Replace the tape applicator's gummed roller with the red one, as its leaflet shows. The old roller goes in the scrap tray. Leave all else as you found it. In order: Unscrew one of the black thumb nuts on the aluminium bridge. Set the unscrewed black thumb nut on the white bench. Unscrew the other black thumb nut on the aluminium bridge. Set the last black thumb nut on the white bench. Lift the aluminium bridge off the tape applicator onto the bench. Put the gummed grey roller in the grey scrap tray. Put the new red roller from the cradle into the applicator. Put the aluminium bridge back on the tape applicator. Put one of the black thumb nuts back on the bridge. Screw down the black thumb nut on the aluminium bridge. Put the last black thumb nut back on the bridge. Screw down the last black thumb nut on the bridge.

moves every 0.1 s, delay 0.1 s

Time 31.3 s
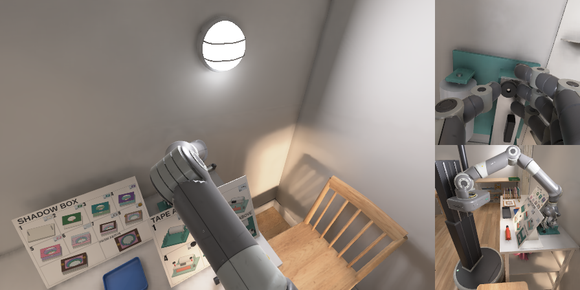C539 R478709409500600500557500418020t500479676i530517677m500523678r470515677e480584327

R501500498500459500500i500497499m500488497
R501499498500446500500t500512496
R501499498500442500500
R502500498500441500500
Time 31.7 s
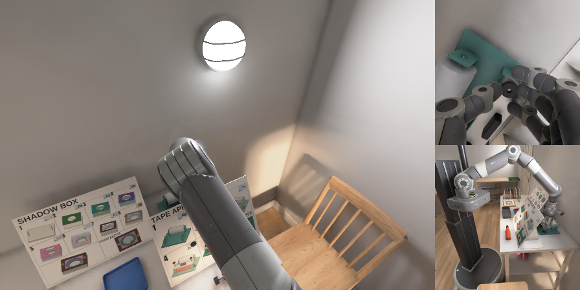C540 R478709409500600501590500457019t500481675i530513676m500523679r470511675e485581329

R502500499499441500500
R502500499499441500500
R502500500500442501500
R502500500500442501500
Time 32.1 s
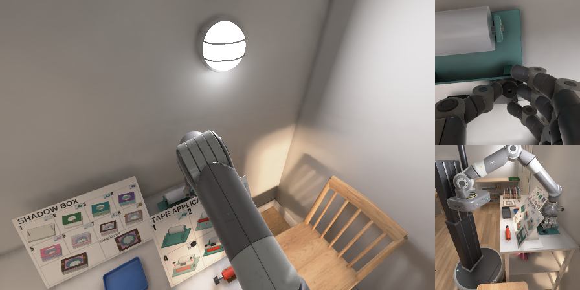C539 R478709408500600500590500544019t500481675i530513675m500523679r470511675e494577333

R502500500500441500500
R502500501500441500500
R502499501500441500500
R501500502500442500500
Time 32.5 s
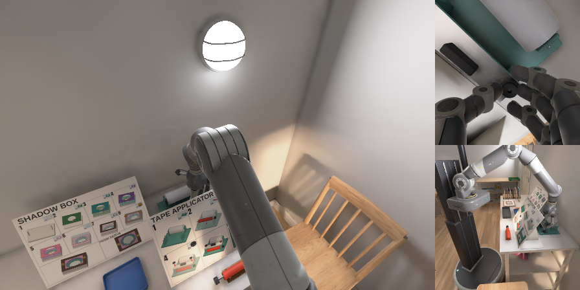C539 R478709408500600500522500598019t500481675i530513675m500523679r470511675e503575337

R501500502499444500500
R500499502499444501500
R500500502500444501500
R499500502500444500500
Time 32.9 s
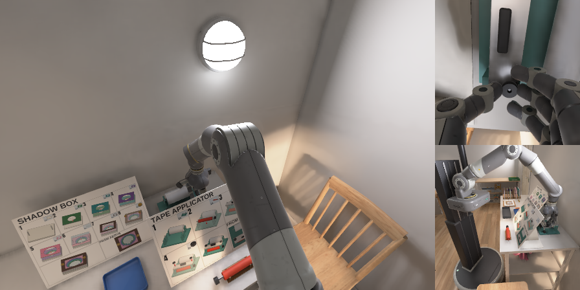C539 R479709408500600499440500580019t500481675i530513675m500523679r470511675e512576340

R499500502500444500500
R498500501500445500500
R498500501500446500500
R498500501500446500500
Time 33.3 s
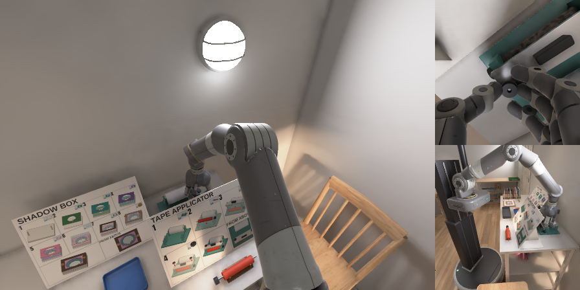C539 R479709408500600500400500497019t500481676i530513675m500523679r470511675e520578344

R498500500500447500500
R498500500500447500500
R497500499500447500500
R498500499500448500500e516508506
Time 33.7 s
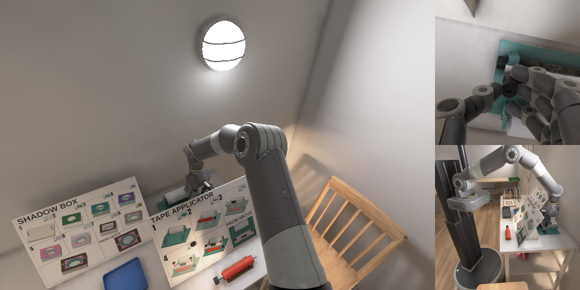C539 R479709409501600500426500433019t500481676i530513675m500523679r470511675e525579345

R498500499500465500500
R498500499499486500500
hold
hold
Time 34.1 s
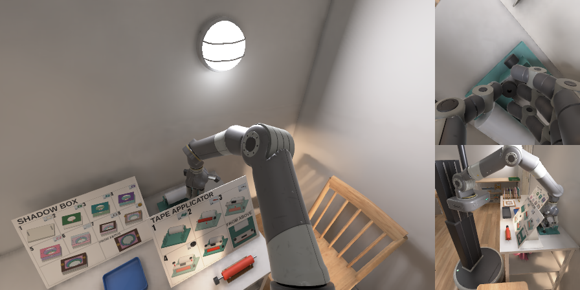C539 R479708409501600500469500405019t500481676i530513675m500523679r470511675e530582347

R499499498t500510496m500489496
R499498498500504500500t500504499m500495499
R499497498500522500500t500499500i500501500m500501500r500501500e487491494
R499497498500542500500t500498500i500502500m500502500r500502500
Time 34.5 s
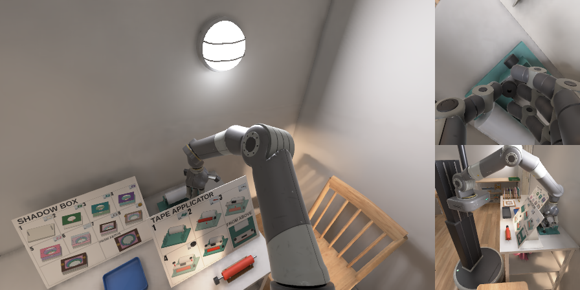C540 R479708409501600500466500406020t500480676i530513675m500523679r470511675e529582347

R499497498500551500500t500497499i500504500m500503499r500504500
R500497499500553500500t500497499i500505500m500505500r500505500
R501499499500554500500t500494499i500509501r500510501
R500499499500554500500i500509502m500501500r500511502
